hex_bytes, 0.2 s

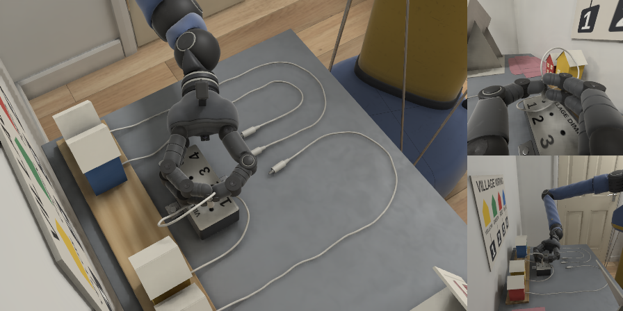R -44 731 365, 10 9 -99, -100 2 -9, 0, tips 0 -13 159, 15 5 160, -15 12 160. Camera 813, -1 86 51, 100 1 0

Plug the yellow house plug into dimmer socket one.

7DE806829800800800FF5800800800800800800800800800
